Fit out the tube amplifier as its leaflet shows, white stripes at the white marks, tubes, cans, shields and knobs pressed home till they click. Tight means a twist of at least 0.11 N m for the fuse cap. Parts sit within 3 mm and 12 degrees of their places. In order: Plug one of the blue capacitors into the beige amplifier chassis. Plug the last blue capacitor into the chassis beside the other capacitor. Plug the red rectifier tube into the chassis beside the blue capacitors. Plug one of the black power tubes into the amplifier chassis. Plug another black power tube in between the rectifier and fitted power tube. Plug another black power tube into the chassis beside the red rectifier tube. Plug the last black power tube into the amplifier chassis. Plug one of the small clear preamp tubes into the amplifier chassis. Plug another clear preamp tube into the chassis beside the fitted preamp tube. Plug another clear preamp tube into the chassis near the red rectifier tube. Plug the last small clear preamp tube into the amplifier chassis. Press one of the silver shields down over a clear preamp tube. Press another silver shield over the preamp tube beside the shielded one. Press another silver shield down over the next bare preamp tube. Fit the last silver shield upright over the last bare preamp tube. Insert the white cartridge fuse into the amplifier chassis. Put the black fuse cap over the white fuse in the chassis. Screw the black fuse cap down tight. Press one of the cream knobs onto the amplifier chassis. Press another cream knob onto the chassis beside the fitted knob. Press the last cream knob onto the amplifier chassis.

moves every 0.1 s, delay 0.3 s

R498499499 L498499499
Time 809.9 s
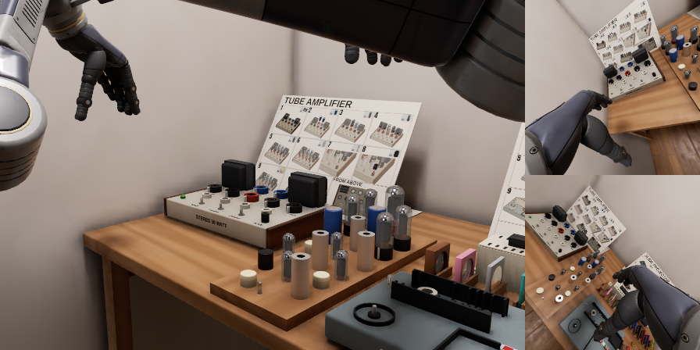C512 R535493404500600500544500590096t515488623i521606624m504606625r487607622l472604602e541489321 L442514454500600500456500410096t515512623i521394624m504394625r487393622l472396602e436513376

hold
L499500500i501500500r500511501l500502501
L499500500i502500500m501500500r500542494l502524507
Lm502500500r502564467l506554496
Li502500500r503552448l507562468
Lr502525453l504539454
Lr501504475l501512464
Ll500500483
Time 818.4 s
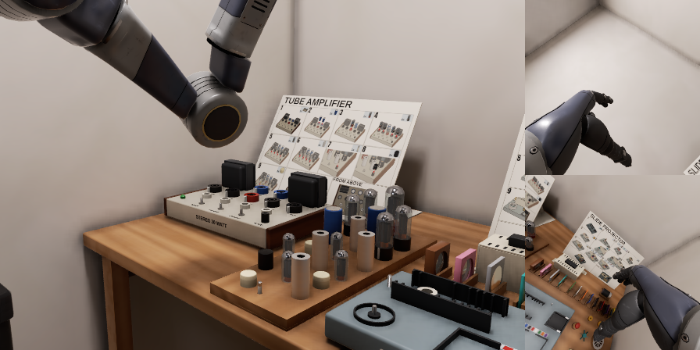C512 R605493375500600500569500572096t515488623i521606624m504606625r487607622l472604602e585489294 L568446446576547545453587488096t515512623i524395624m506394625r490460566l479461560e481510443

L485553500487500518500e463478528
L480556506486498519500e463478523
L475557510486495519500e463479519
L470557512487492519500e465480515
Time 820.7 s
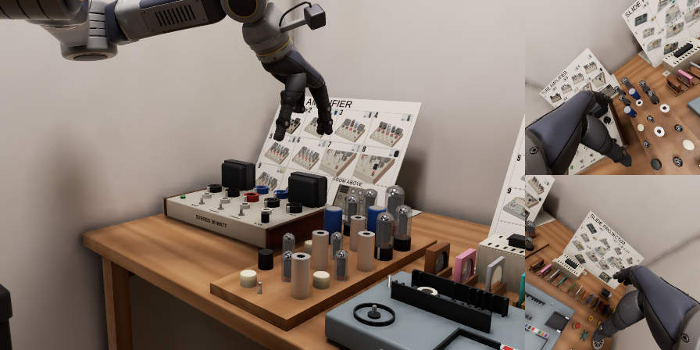C512 R605493375500600500569500572096t515488623i521606624m504606625r487607622l472604602e585489294 L522522455500600500431500428096t515512623i524395624m506394625r490460566l479461560e431482466

R499503499e500503501 L499503499e501503500
R499509499e500510501 L499509499e501510500
R499514500e501515501 L499515499e501516500
R499515500e501515501 L499515500e501516500
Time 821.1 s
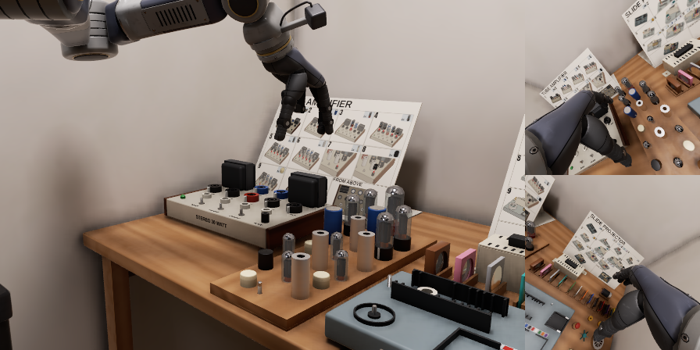C512 R605493375500600500569500572096t515488623i521606624m504606625r487607622l472604602e585490294 L522523455500600500431500428096t515512623i524395624m506394625r490460566l479461560e431482466

R499509500e501510502 L499509500
Re500503500
hold
hold
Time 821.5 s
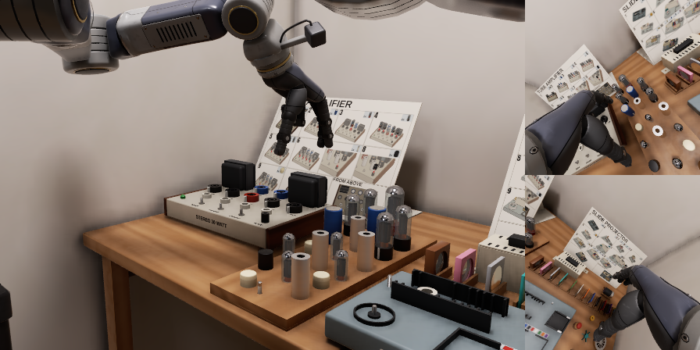C512 R605499375500600500569500572096t515488623i521606624m504606625r487607622l472604602e585496294 L522529455500600500431500428096t515512623i524395624m506394625r490460566l479461560e431489466

L499500499
hold
L501498502500499500500t500492501i500511501m500508500
L504494506500497500500t500488501i500515501m500512500
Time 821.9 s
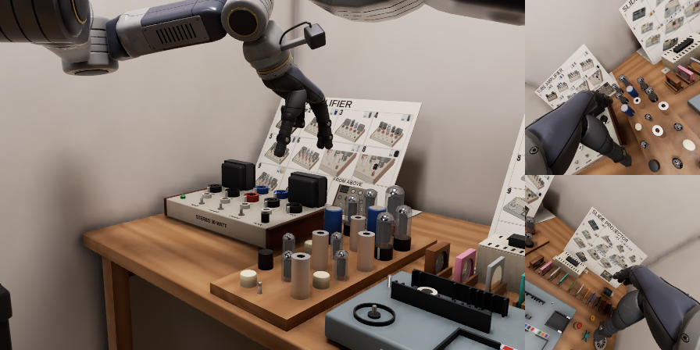C512 R605499375500600500569500572096t515488623i521606624m504606625r487607622l472604602e585495294 L522529455500600500431500428096t515512623i524395624m506394625r490460566l479461560e431488466

L510492511500494500500t500488501i500514500m500512500
L517494519501491500500t500488500i500511500m500512500
L521500524501487500500t500487500i500512500m500512500
L522506525500485499500t500487500i500513500m500512500e527498501
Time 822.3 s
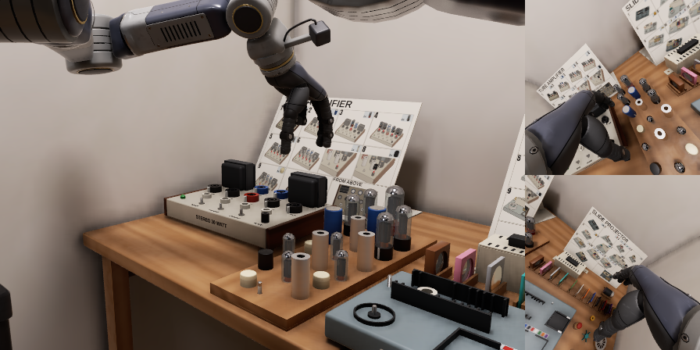C512 R605499375500600500569500572096t515488623i521606624m504606625r487607622l472604602e585495294 L524527458500600500434500424080t515501624i524409625m506405625r490460566l479461560e434487467

L519514521500483499500t500488500i500505500m500512500
L513523517501483500500t500496500i500504500m500505500
L509532511500483500500t500497500i500502500m500505500
L506539508500483500500t500502500i500501500m501500500e521519494
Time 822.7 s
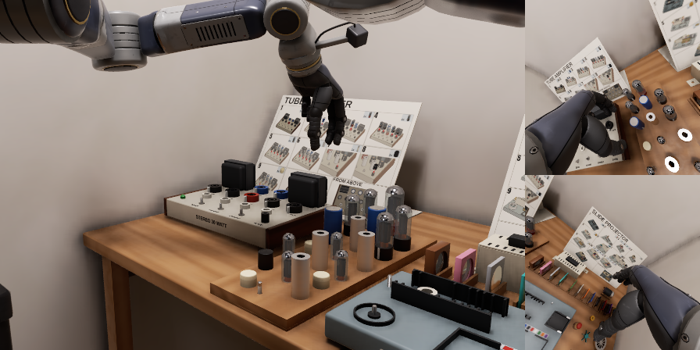C512 R605499375500600500569500572096t515488623i521606624m504606625r487607622l472604602e585496294 L534530469500600500453500412051t515487624i524422625m506419625r490460566l479461560e446487467

L504540505501487500500t500490499i499505499m500506499r500499499l500500499e515518494
L502537502501493499500t500498500i500501500m500502500r500499500e507516495
L500530501t501489499i500506500m500506499r500500499
L499521500500499500500t500502500i500498500m500499500r500500501
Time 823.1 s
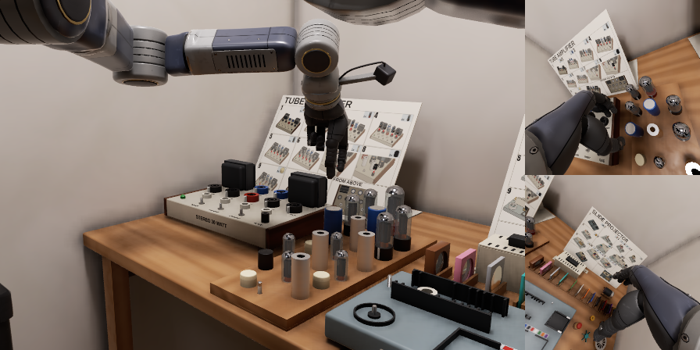C512 R605499375500600500569500572096t515488623i521606624m504606625r487607622l472604602e585495294 L538546473499600500475500403046t515484624i524424625m506423625r490460566l479461560e454495465

L498511499
L499504500i500497500
L499500500
hold
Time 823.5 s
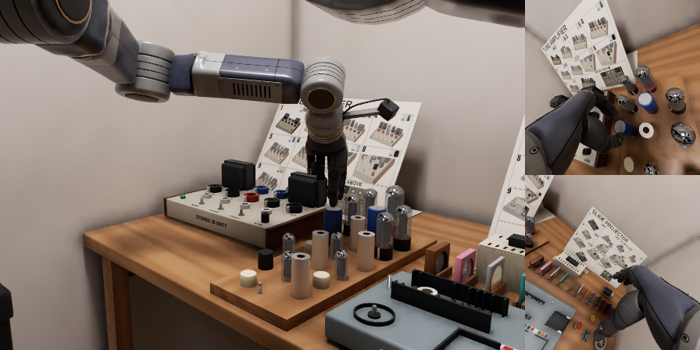C512 R605499375500600500569500572096t515488623i521606624m504606625r487607622l472604602e585496294 L538556473500600500478500402039t515480624i523425625m506426625r490460566l478461559e455499463

hold
L498507499
L498514499
L498514500
L499510500
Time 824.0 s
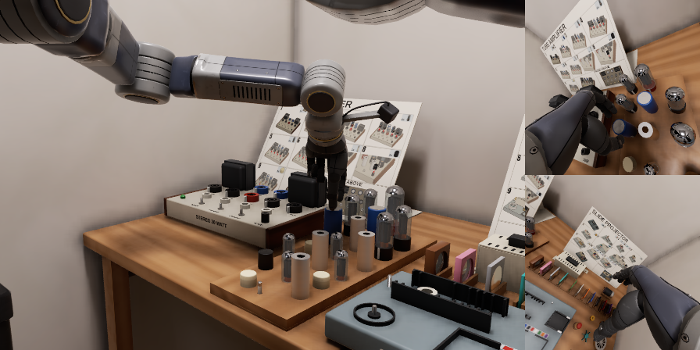C512 R605499375500600500569500572096t515488623i521606624m504606625r487607622l472604602e585496294 L538557473500600500478500402042t515482624i524424625m506425625r490460566l478461559e455500463

L499506499
hold
hold
Lt500496500i500504500m500503500
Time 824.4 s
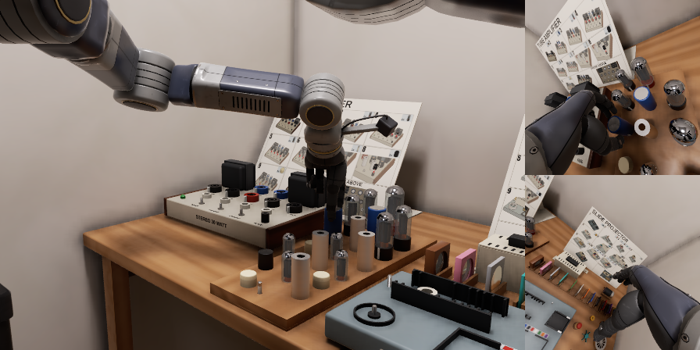C512 R605499375500600500569500572096t515488623i521606624m504606625r487607622l472604602e585496294 L538562473500600500478500402042t515482624i524424625m506425625r490460566l478461559e455503462

Lt500495500m500504500
Li500505500m500504500
L499499500t500496500i500504500m500504500
Lt500497500i500504500m500504500
Lt500497500i500504500m500504500
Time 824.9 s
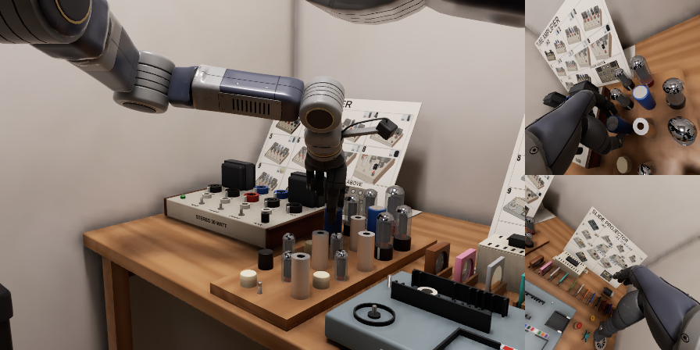C512 R605499375500600500569500572096t515488623i521606624m504606625r487607622l472604602e585496294 L538563473500600500478500402036t515478624i524428625m506428625r490460566l478461559e455503462

Lt500502500i500505500m500504500
Lt500499500i500501500m500499500
Lt500494499i500502499m500501499r500500499
Lt501487498i499502499m500502499r500500497l501500497
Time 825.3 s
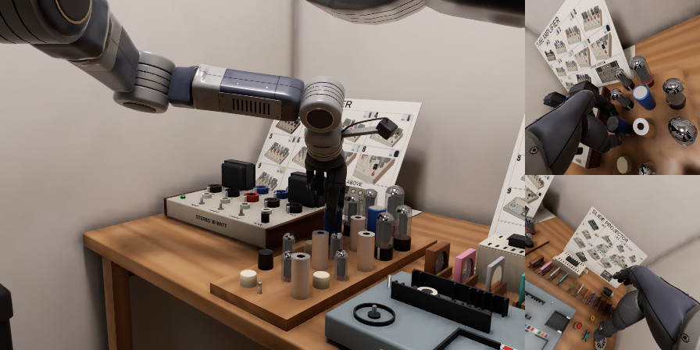C512 R605499375500600500569500572096t515488623i521606624m504606625r487607622l472604602e585496294 L538563473500600500478500402030t515476624i524432625m506431625r490460566l478461559e455503462

Lt501486497i499505499m500505499
L499499500i499506499r500500497
L499497500i499508498m500507498r500500497l501499498
L499492500l501499498
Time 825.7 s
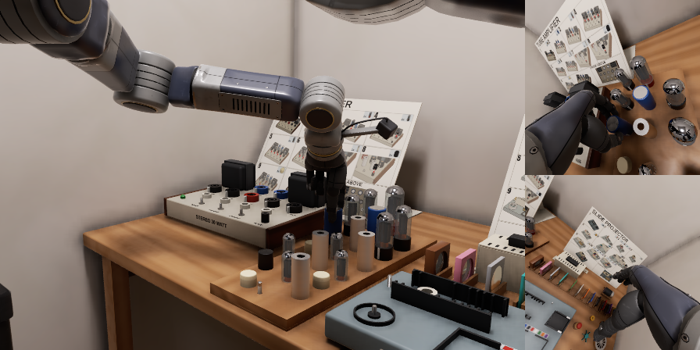C512 R605499375500600500569500572096t515488623i521606624m504606625r487607622l472604602e585496294 L538563473500600500478500402028t515475624i524432625m506431625r490460564l479461558e455503462

L499486500r500500497l500500498e501492503
L498479500r500500497l500500498e500488504
L497472502e497485505
L495464508500503500500r500499497l500499498e493482506
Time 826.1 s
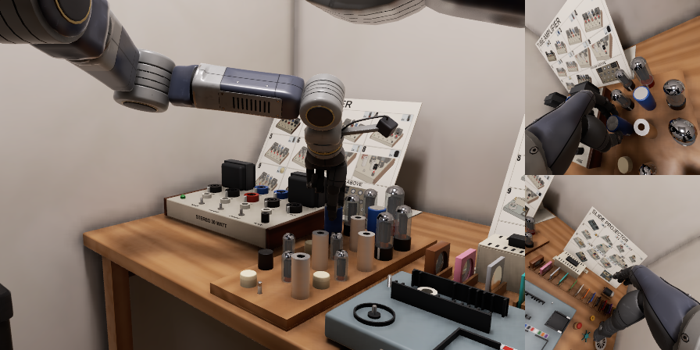C512 R605499375500600500569500572096t515488623i521606624m504606625r487607622l472604602e585496294 L538560473500600500478500402027t515474624i524432625m506432625r490460561l479460555e455501463

L491459514500505500500e487480507
L486461524500507500500e478480507
L482467532500509500500t501488497r500499499l500499499e472485505
L478475538500510500500e469488503
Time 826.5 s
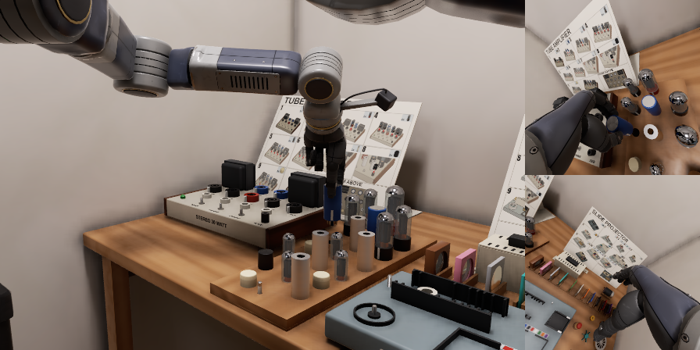C512 R605499375500600500569500572096t515488623i521606624m504606625r487607622l472604602e585496294 L537547476500600500475500403027t515475624i524432625m506432625r490459558l479460553e451493465

L476483541500510500500e469491501
L476489543500511499500r499499499e472496499
L476494544500511499500e473501497
L475497544500511500500e480502497
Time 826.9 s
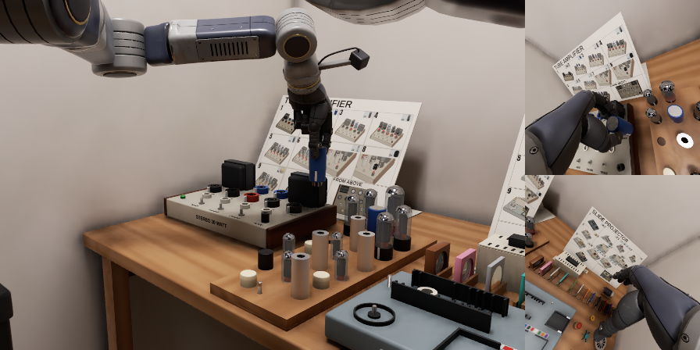C512 R605499375500600500569500572096t515488623i521606624m504606625r487607622l472604602e585496294 L529534490499600500462500407027t515475624i524432625m506432625r490458557l478459551e437487467

L475499544501512500500e484502497
L475501544501511500500
L475503543500510500500
L477510541500510499500
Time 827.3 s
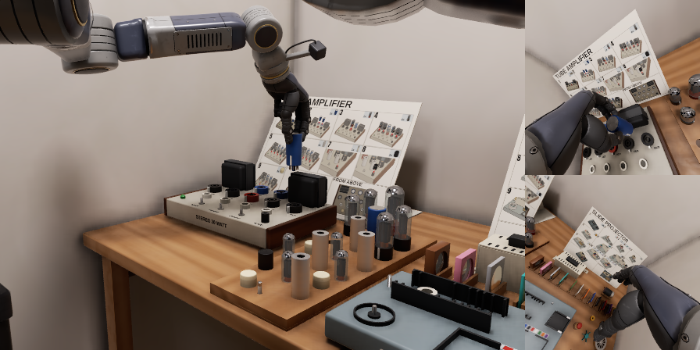C512 R605499375500600500569500572096t515488623i521606624m504606625r487607622l472604602e585496294 L518532510500600500447499415027t515475624i524432625m506432625r490458556l478458551e427488466

L479517538501509499500
L484524527501507500500e507510499
L490526516501505500500
L494521508
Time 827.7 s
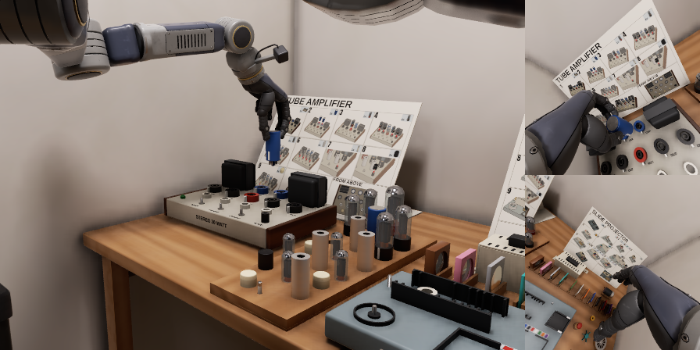C512 R605499375500600500569500572096t515488623i521606624m504606625r487607622l472604602e585496294 L508535530501600499434500425027t515475624i524432625m506432625r490458556l478458551e427492465

L497514502
L500507499
hold
hold
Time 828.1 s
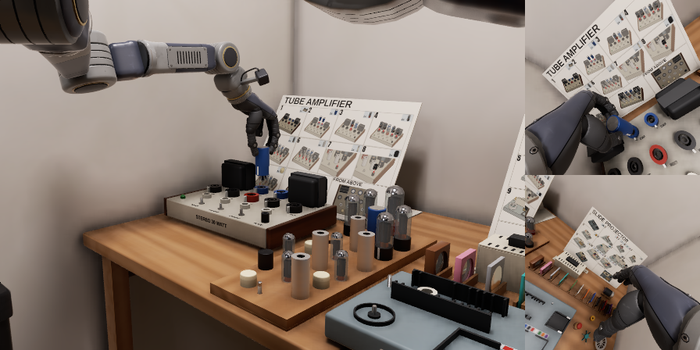C512 R605499375500600500569500572096t515488623i521606624m504606625r487607622l472604602e585496294 L504546537501600500430500429027t515475624i524432625m506432625r490458556l478458551e429496464

hold
hold
L498499499501500501500
L498500498
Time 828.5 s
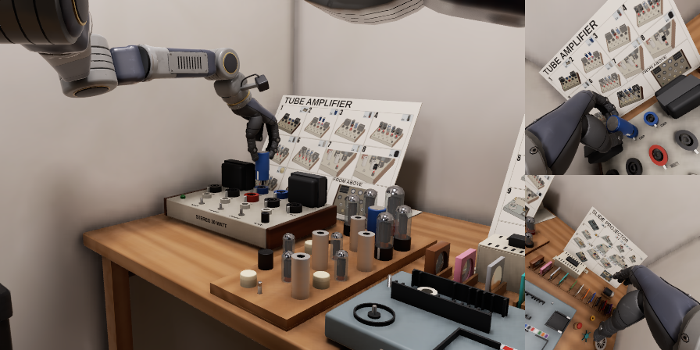C512 R605499375500600500569500572096t515488623i521606624m504606625r487607622l472604602e585496294 L504547537500600500430500429027t515475624i524432625m506432625r490458556l478458551e429496464

L498502498
L499504499
L499505499
L500505499
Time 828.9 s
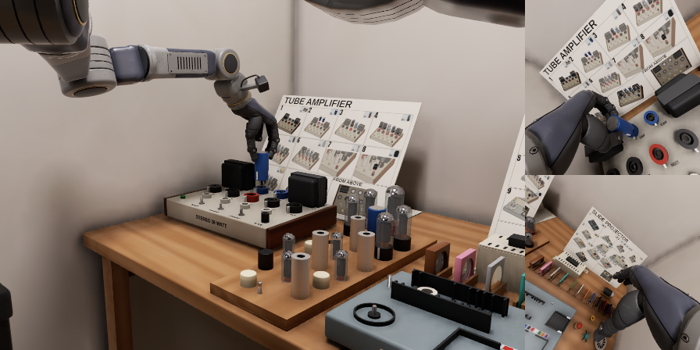C512 R605499375500600500569500572096t515488623i521606624m504606625r487607622l472604602e585496294 L504547537500600501430500429027t515475624i524432625m506432625r490458556l478458551e429497464

L499503499
hold
hold
hold
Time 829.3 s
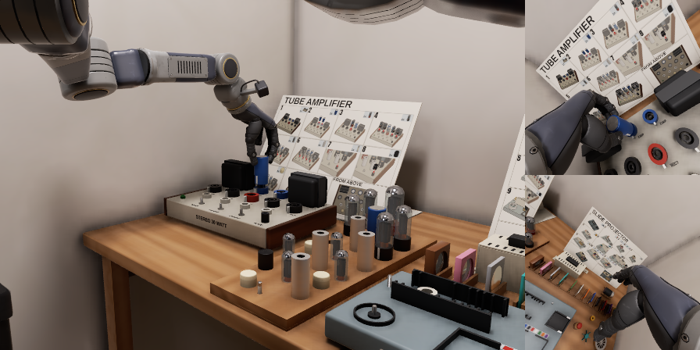C512 R605499375500600500569500572096t515488623i521606624m504606625r487607622l472604602e585496294 L504550537500600501430500429027t515475624i524432625m506432625r490458556l478458551e429498464

L500502499t502478494i499511497m500511496r500499500
L500506499t504466487i498518495m499517493
L499510499t504463484i498519494m499518492
L499513499t504463484i497520494m499519492
L499518499t504463484
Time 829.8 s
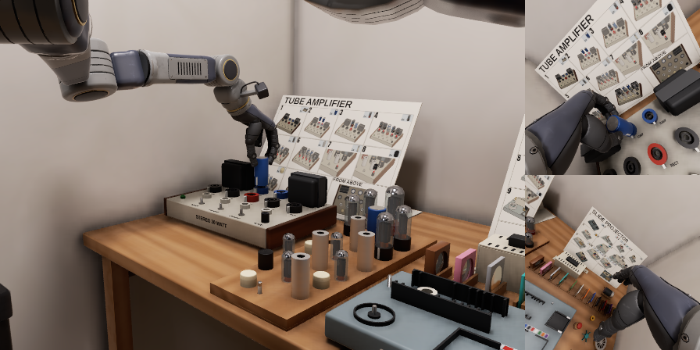C512 R605499375500600500569500572096t515488623i521606624m504606625r487607622l472604602e585496294 L504551537500600501430500429026t515474624i524433625m506433625r490457556l478458551e430499464

L499523499m500517493
L498523499i497520493
hold
hold
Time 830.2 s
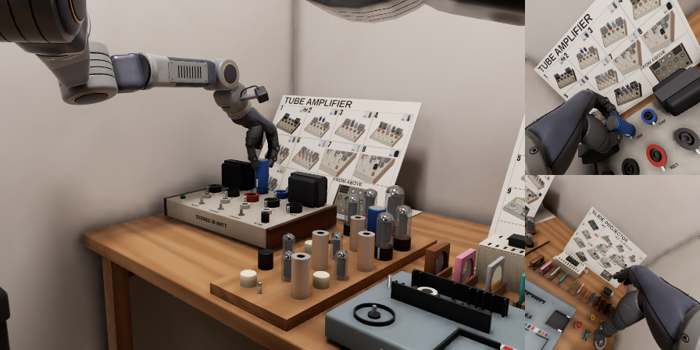C512 R605499374500600500569500572096t515488623i521606624m504606625r487607622l472604602e585496294 L504552537501600503430502429025t515473624i524434625m505434624r490457556l478458551e431500463

L498522499
L498520499
L498512499
L498504499e498496501
L498498499
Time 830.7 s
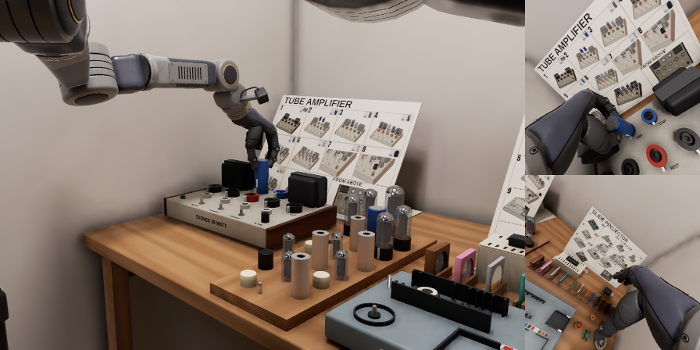C512 R605499374500600500569500573096t515488623i521606624m504606625r487607622l472604602e585496294 L504552537501600503430502428025t515474624i524434625m506434624r490457556l478458551e431500463

L498494498
L498494498
L499494498
L499494498501500500500
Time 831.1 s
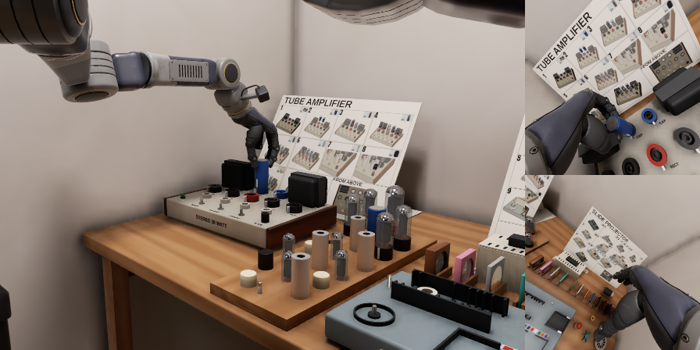C512 R605500376500600500569500572096t515488623i521606624m504606625r487607622l472604602e585496294 L504552537499600501430500429025t515474624i524434625m506434624r490457556l478458551e429498464

hold
hold
Lt503471490i498515496m499513495
Lt501490498i499505499m500505499
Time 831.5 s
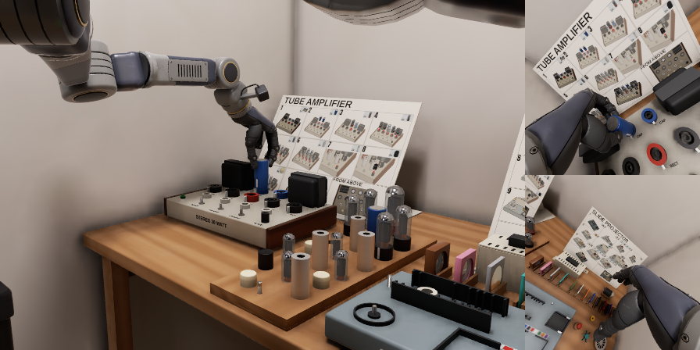C512 R605499376500600500569500572096t515488623i521606624m504606625r487607622l472604602e585495294 L504552537499600501430500429025t515474624i524434625m506434625r490457556l478458551e429498464

Lt500501500i500499500m500499500
Lt500502500i500498500m501498500
Lt500503499i500497499m500497499
Lt500503500i500496500m500496500
Lt500506500i499493500m500493500r500501502l500501501
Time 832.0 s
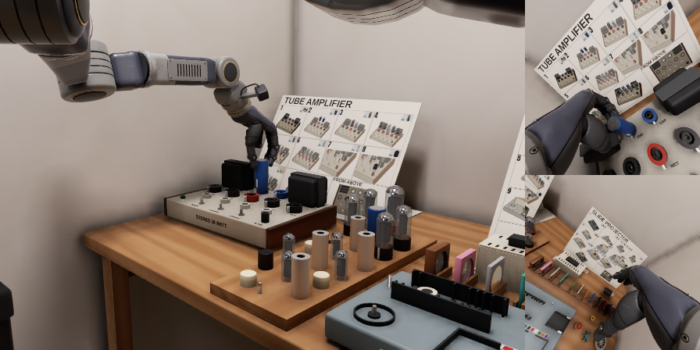C512 R605499375500600500569500572096t515488623i521606624m504606625r487607622l472604602e585495294 L504550537500600502430501429030t515476624i525431626m506432625r490457556l478458551e429498464

Lt500504500i499496500r500503504l501502506
Lt500502500m500498500r500502506l500501504
Lr500501503l500501503
L499499499m500501500r500500502l500500502
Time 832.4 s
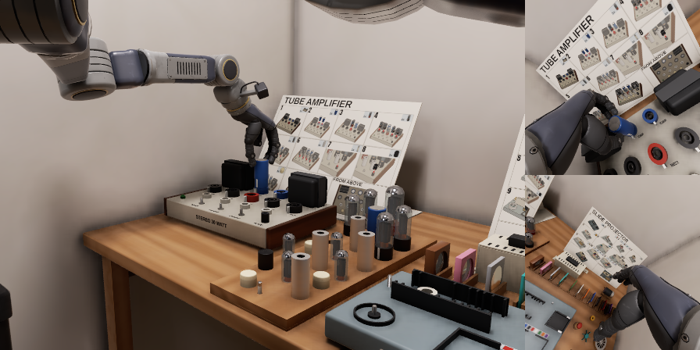C512 R605499375500600500569500573096t515488623i521606624m504606625r487607622l472604602e585496294 L504550537499600501430501429041t515481624i524425625m506425625r490458558l478460553e429498464

L499492499499500500500r500500502
L500485498499500499500t500501500i500499500m500498500
L504483494499501499500r500500502l500500502
L510486488500503500500m500499500r500500502
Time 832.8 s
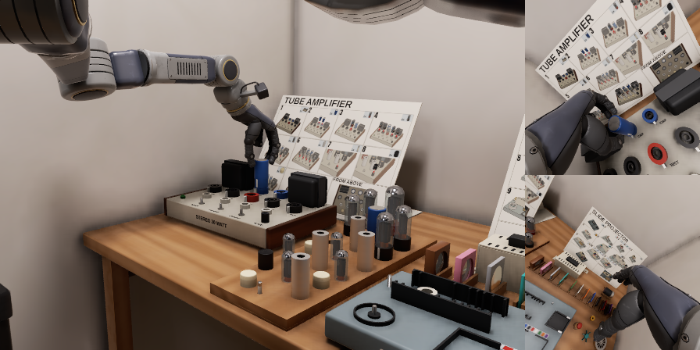C512 R605499375500600500569500572096t515488623i521606624m504606625r487607622l472604602e585496294 L504549537499600501430500429041t515481624i524425625m506426625r490460562l478460557e429497464

L518490478500505500500r500500502
L525495470500507500500r500500502l501500501e503498501
L530498464500509500500e506498502
L533499461500511500500
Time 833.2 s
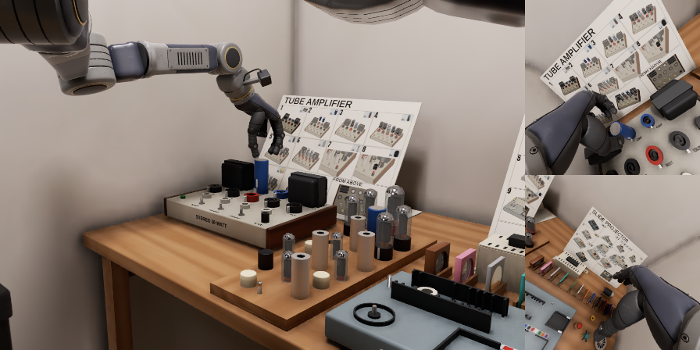C512 R605499375500600500569500572096t515488623i521606624m504606625r487607622l472604602e585496294 L509543532500600500427500432043t515482624i524425625m506424625r490460565l478460559e429496464

L534500460500512500500
L534500460500513500500
L534499460499514500500e517500502
L534499460499514500500e520499502
